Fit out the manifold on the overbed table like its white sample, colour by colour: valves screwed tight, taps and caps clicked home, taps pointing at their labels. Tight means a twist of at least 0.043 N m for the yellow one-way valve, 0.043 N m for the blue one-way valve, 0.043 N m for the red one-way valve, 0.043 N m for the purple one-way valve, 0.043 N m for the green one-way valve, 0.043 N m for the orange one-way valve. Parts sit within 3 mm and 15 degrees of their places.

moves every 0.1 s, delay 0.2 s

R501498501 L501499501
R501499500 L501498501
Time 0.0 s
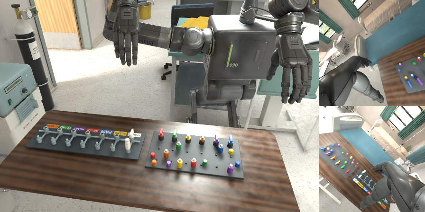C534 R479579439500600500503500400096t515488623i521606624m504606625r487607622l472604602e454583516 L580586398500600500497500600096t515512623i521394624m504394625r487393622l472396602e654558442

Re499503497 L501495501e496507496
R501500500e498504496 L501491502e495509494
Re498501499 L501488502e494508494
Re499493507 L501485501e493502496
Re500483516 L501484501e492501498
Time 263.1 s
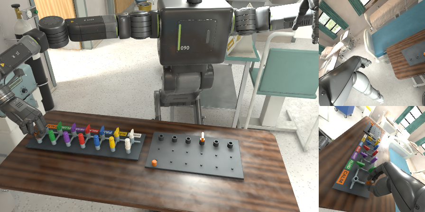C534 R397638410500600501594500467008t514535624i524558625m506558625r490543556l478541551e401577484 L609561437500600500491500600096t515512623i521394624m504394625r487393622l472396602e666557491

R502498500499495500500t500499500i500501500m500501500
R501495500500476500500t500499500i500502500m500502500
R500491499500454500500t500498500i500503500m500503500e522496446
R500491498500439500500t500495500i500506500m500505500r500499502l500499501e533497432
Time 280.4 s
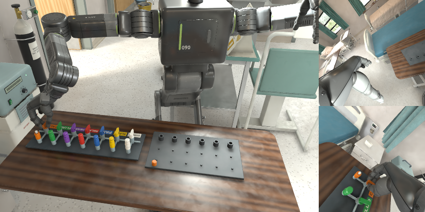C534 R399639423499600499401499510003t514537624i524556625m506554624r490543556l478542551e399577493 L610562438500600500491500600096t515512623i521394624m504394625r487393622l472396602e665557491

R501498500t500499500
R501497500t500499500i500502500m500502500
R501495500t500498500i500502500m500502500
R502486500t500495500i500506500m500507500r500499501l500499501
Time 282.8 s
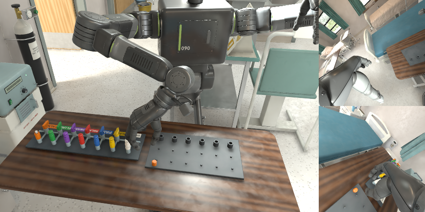C534 R492629387499600500404499473033t514523625i524570625m506570625r490540566l478539560e452560433 L610562437500600500491500600096t515512623i521394624m504394625r487393622l472396602e666557491

hold
R499500501
hold
hold
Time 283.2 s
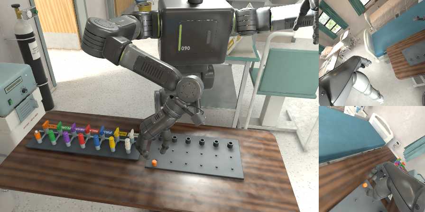C534 R496635385500600499404500470033t514523625i524570625m506570625r490540566l478539560e456563431 L610562437500600500491500600096t515512623i521394624m504394625r487393622l472396602e666557491

hold
hold
R497499502
hold
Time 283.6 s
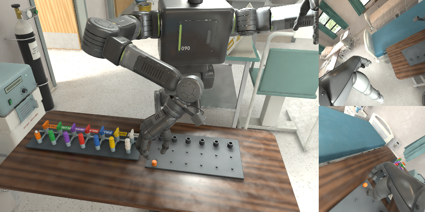C534 R497635385500600499404500470033t514523625i524570625m506570625r490540566l478539560e456563430 L610562437500600500491500600096t515512623i521394624m504394625r487393622l472396602e666557491

R497499502
hold
hold
hold
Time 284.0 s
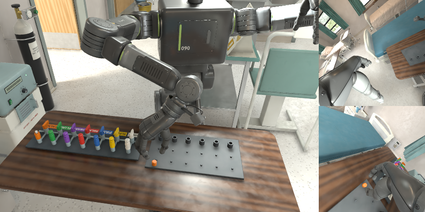C534 R496635385500600499405500470033t514523625i524570625m506570625r490540566l478539560e455563431 L610562437500600500491500600096t515512623i521394624m504394625r487393622l472396602e666557491

R499506501t501506500i500497501m500496500
R499514501i500496501m500495500
R499521501t500506500i500495500m500495500
R500521501t500506500i500493500m500495500
R500516501500500500500i500493500m500495500
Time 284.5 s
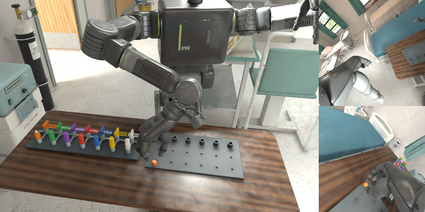C534 R496639386500600500404500470023t515529625i524567626m506566626r490540566l478539560e456566430 L610562437500600500491500600096t515512623i521394624m504394625r487393622l472396602e666557491

R500511501t500505500i500494500m500494500
Rt500505500i500493500m500494500
R499501501t500506500i500493500m500494500
Rt500501499i500493499m500499499
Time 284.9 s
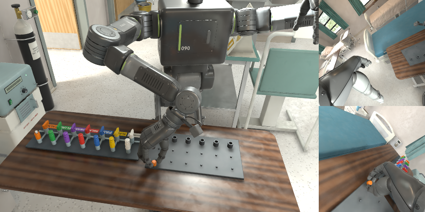C534 R496644385500600500404499470011t515534625i524559626m506560626r490540566l478539560e457568430 L610562437500600500491500600096t515512623i521394624m504394625r487393622l472396602e666557491

Rt500507497i499496498m500497498l500500499
Rt501514495i498495497m500495497r500500498l500500497
R499498501i498496498r500500497l501500497
R499489501
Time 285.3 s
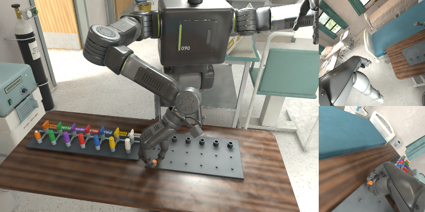C534 R496645385500600500404500470006t515535624i524556626m506558625r490540565l478539559e457569429 L610562437500600500491500600096t515512623i521394624m504394625r487393622l472396602e666557491

R498477501t502511497i498494498r500500497l501501498
R495461502500499500500r500500497l501500498
R489453504500497500500l500500498
R472458507500493500500r500500497l500500498
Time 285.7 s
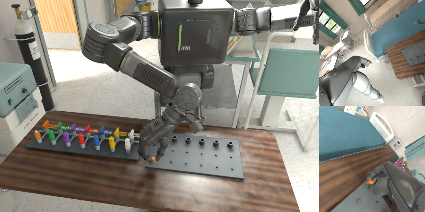C534 R496639385500600500404499470006t515536624i524557626m506558625r490540562l479540556e456567430 L610562437500600500491500600096t515512623i521394624m504394625r487393622l472396602e666557491

R453472512500488500500
R439486515500485500500t502512496i499493497m500494497r500501497l500501498
R436495516500484500500t502514495i499492497l500501498e437495542
R436499516500483500500t502515495i499491497m500493497r499501498
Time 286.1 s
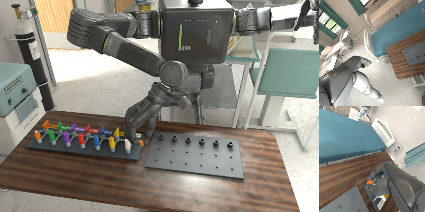C534 R484625388500600499408499460006t515536624i524557626m506558625r491540559l479540554e444558436 L610562437500600500491500600096t515512623i521394624m504394625r487393622l472396602e666557491

R438499516500483500500t502516495r499501499l500501499
R438499517500484500500l500501499
R437499517500484500500i497492497m499492497r500502499
R436499516500483500500
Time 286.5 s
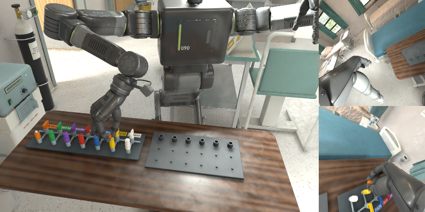C534 R456625395500600500421500438005t515537624i525556626m507558625r490541557l478542551e415560460 L610562437500600500491500600096t515512623i521394624m504394625r487393622l472396602e666557491

R436499516500483501500
R437499516500484501500
R437499516500484501500
R438499516500483500500
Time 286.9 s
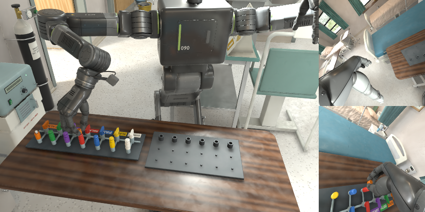C534 R432625402500600500437500422005t515537624i524557626m506557625r490543556l478542551e401572486 L609561437500600500491500600096t515512623i521394624m504394625r487393622l472396602e666557491

R438500516500483500500
R441502515500484500500e499529543
R447505513500486501500e501523532
R463510509500489501500e502517519
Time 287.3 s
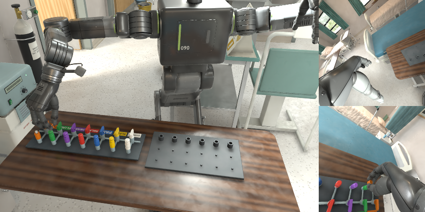C534 R408625408501600500455500411005t515537624i524557626m506557625r490543556l478542551e398584506 L609561438500600500491500600096t515512623i521394624m504394625r487393622l472396602e666557491

R479512505
R493509501500497501500
Rt501510496i499493497m500495497
hold
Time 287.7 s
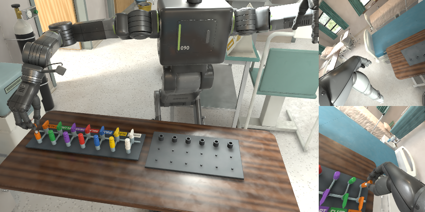C534 R397629410500600499464500407005t515537624i524557626m506557625r490543556l478542551e398588512 L609561438500600500491500600096t515512623i521394624m504394625r487393622l472396602e666557491

Rm500495498
Ri498494498
hold
hold
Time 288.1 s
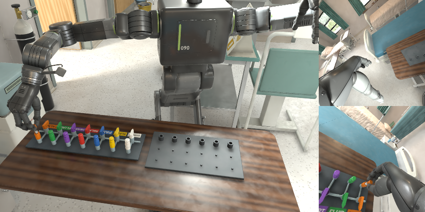C534 R397630410500600499465499406006t515536624i524556625m506557625r490543556l478542551e398588512 L609561438500600500491500600096t515512623i521394624m504394625r487393622l472396602e666557491

R502499498
R503499498
hold
hold
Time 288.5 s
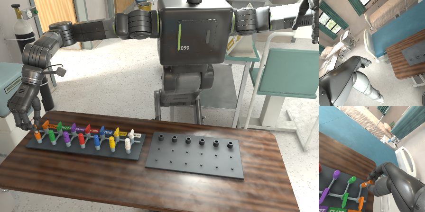C534 R397629410500600499465499406006t515536624i524557626m506557625r490543556l478542551e398588511 L609561438500600500491500600096t515512623i521394624m504394625r487393622l472396602e666557491

hold
R501502500
R502505500
R502508500
R501508500
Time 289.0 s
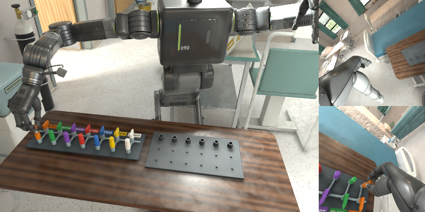C534 R398631410500600499465499406006t515536624i524557626m506557625r490543556l478542551e398588511 L609561438500600500491500600096t515512623i521394624m504394625r487393622l472396602e666557491

R501507500
R500506500
R501504500t502511497m500494497
hold
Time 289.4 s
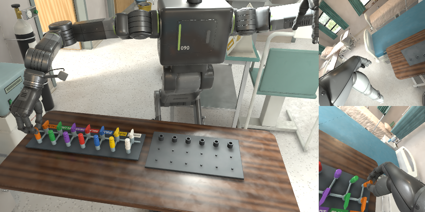C534 R398634410500600499465499406006t515536624i524557626m506557625r490543556l478542551e398588512 L609561438500600500491500600096t515512623i521394624m504394625r487393622l472396602e666557491

Rt502512496
Rt502514495i499493497m500494497
Rt502516495i499492497m500493497
Rt501508498i499496499m500496499
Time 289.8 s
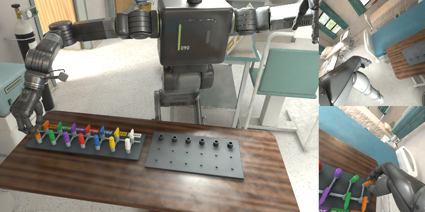C534 R398634410500600499465499406005t515536624i524556625m506557625r490543556l478542551e398588512 L609561438500600500491500600096t515512623i521394624m504394625r487393622l472396602e666557491

R501499499500501500500t500499500i499500500m499500500
Rt500499500i499501500m500501500
R501499499t500498500i500502500m500502500
Rt500499500i500503500m500502500
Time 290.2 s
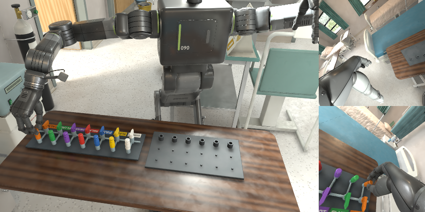C534 R398634410500600499464499407008t515534625i524557626m506558625r490543556l478542551e398588512 L609561438500600500491500600096t515512623i521394624m504394625r487393622l472396602e666557491

Rt500498500i500503500m500503500
R501495499t500492500i500509500m500509500r500499504l500499503
R500489498t500490500i500511500m500510500
R498485494r500498507l501498506
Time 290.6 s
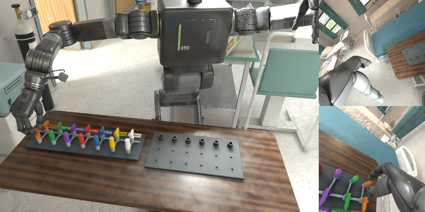C534 R398633410500600499464499407016t515531625i524562625m506562625r490543557l478541552e398588512 L609561438500600500491500600096t515512623i521394624m504394625r487393622l472396602e666557491

R495486487l500499503
R493490484r500501503l500500503
R495496486500499500500r500500502l500500502
R496503492r500500502
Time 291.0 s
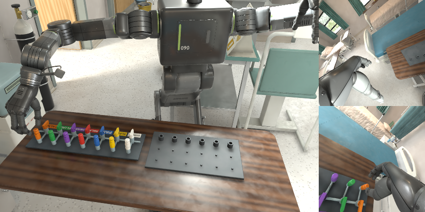C534 R396629406500600499464499407032t514523624i524570626m506570625r490541563l478540557e398585508 L609561438500600500491500600096t515512623i521394624m504394625r487393622l472396602e666557491

R498511497r500499502
R498514500l501500501
R498515502
R497518502t501501500l500499501
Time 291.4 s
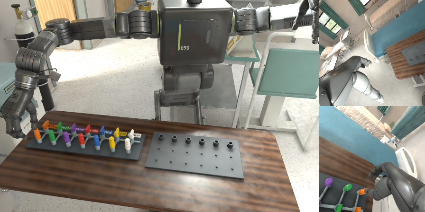C534 R395630404500600499465499406033t514522624i524570626m506570625r490541566l478540559e398584506 L610561438500600500491500600096t515512623i521394624m504394625r487393622l472396602e666557491

R496520502
R496521501
hold
Rt502500501
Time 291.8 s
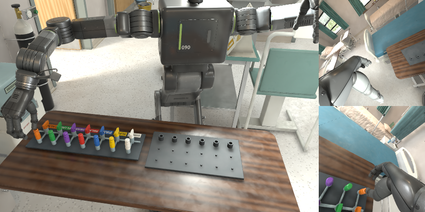C534 R395631404500600499465499406032t514523623i524570626m506570625r490540566l478539560e398583505 L611562438500600500491500600096t515512623i521394624m504394625r487393622l472396602e666557491

hold
Rt503501502
hold
hold
R497515502t503498501i500503500m501504500
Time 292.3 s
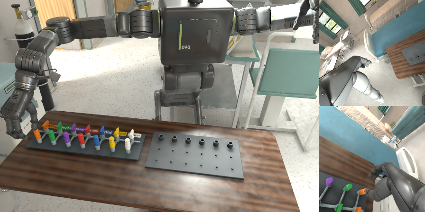C534 R395630404501600499465500406033t514523624i524570626m506570625r490540566l478539560e398583505 L610562438500600500491500600096t515512623i521394624m504394625r487393622l472396602e665557491

R498509502500501501500t504491501i500509500m501510500
R500502501t504483501i500513500m500514500
R502495501t504481500
R503486502t503481500
R503476502t499496499
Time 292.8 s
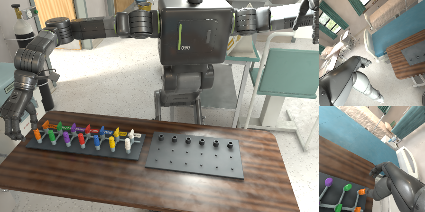C534 R395630404501600501465501406051t516515625i524581626m506582625r490540566l478539560e398583505 L609562437500600500491500600096t515512623i521394624m504394625r487393622l472396602e666557491

R504466508t497503500
R506460516t497505500
R510461530
R513468541t500502500e503519526
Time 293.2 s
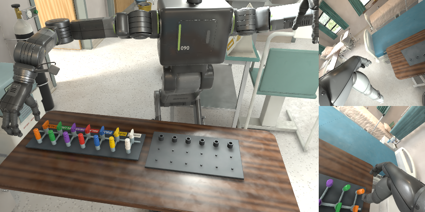C534 R396621406500600499465499406063t516507625i524584626m506585625r490540566l478539560e398584508 L609561438500600500490500600096t515512623i521394624m504394625r487393622l472396602e666557491

R514476546t500501500e505524528
R514482543
R511487533
R508492523
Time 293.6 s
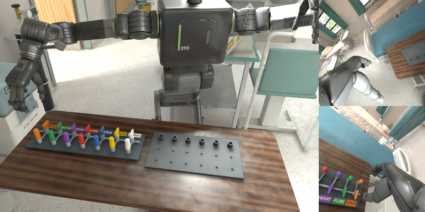C534 R400609421500600499465499406061t515509625i524584626m506585625r490540566l478539560e400592518 L609561438500600500491500600096t515512623i521394624m504394625r487393622l472396602e666557491

R505496511
hold
hold
hold
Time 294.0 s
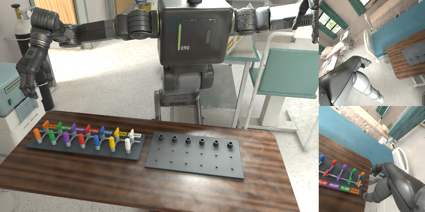C534 R403607430500600499465499406061t515509625i524584626m506585625r490540566l478539560e401594522 L609561438500600500491500600096t515512623i521394624m504394625r487393622l472396602e666557491

hold
hold
hold
hold
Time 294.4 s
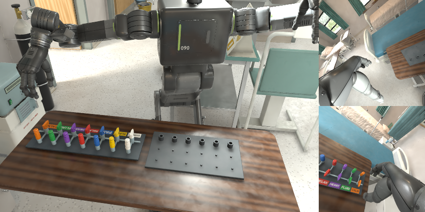C534 R403607429500600499465499406061t515509625i524584626m506585625r490540566l478539560e401594521 L609561438500600500491500600096t515512623i521394624m504394625r487393622l472396602e666557491

hold
hold
hold
hold
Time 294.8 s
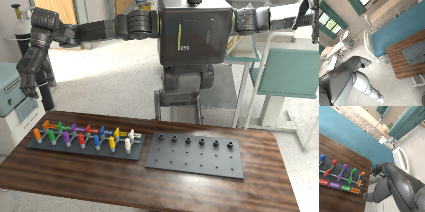C534 R403607429500600499465500406061t515509625i524584626m506585625r490540566l478539560e401594521 L609561438500600500491500600096t515512623i521394624m504394625r487393622l472396602e666557491

hold
hold
hold
hold
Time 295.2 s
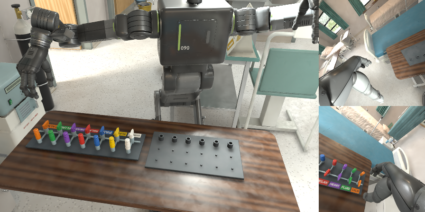C534 R403607429500600499465500406061t515509625i524584626m506585625r490540566l478539560e401594521 L609561438500600500491500600096t515512623i521394624m504394625r487393622l472396602e666557491

done
